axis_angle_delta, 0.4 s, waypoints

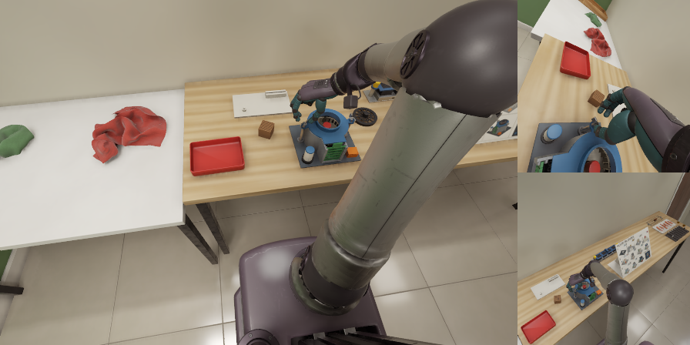R 496 -58 127, 4 5 -100, 45 89 6, 23, tips 15 27 125, 24 65 125, 6 66 125, -10 41 66, -22 39 60. Base. Camera 9 144 646, 51 -7 -86, -13 -99 0

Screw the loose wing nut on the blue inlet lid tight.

position: -0.1 -0.6 -0.2; rotation: 0.00 0.01 1.00 62.0; gripper: 2.3; thumb: 0.0 0.0 0.0; index: 0.0 0.0 0.0; middle: 0.0 0.1 0.0; ring: 0.0 0.0 0.0; little: 0.0 0.0 0.0
